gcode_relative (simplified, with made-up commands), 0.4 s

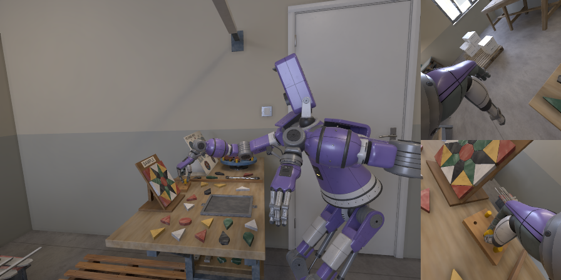R 672 -318 47, 0 0 -100, 98 19 0, 3, tips 15 32 124, 16 58 125, 7 44 64, -10 42 57. L 415 423 158, 0 0 -100, -64 -77 0, 96, tips 15 12 123, 21 -106 124, 4 -106 125, -13 -107 122. Base. Camera 699 1071 480, -13 -98 -15, -99 14 -5

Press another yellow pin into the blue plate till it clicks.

T1 G91 G1 X-28.6 Y-30.1 Z45.9 A0.0 B0.0 C-2.0 S0.0
T1 M100 (middle) 0.1 1.1 -0.6
T1 M100 (ring) 0.0 1.7 -1.4
